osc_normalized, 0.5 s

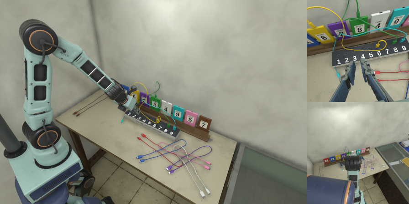R 499 -15 155, 54 10 -83, 25 -97 5, 18. Base. Camera -19 -635 865, 57 53 -62, 70 -72 3

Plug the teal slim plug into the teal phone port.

[0.029, 0.192, -0.013, -0.156, 0.250, 0.063, 0.74, 0.000, 0.000, 0.000]
